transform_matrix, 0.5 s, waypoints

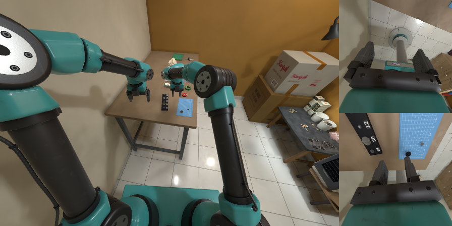R 737 -13 150, -1 0 -100, 4 -100 0, 42. L 550 206 257, 0 0 -100, 0 -100 0, 94. Camera 49 4 699, 67 3 -74, 5 -100 0
right matrix: 0.999 0.038 -0.005 0.737 0.038 -0.999 -0.004 -0.013 -0.005 0.004 -1.000 0.150; gripper: 0.042
left matrix: 1.000 0.000 0.000 0.550 0.000 -1.000 0.000 0.206 0.000 0.000 -1.000 0.257; gripper: 0.094

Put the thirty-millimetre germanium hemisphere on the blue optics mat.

right matrix: 0.998 0.054 -0.009 0.768 0.054 -0.998 -0.007 0.087 -0.009 0.006 -1.000 0.069
left matrix: 1.000 0.000 0.000 0.550 0.000 -1.000 -0.001 0.206 0.000 0.001 -1.000 0.257
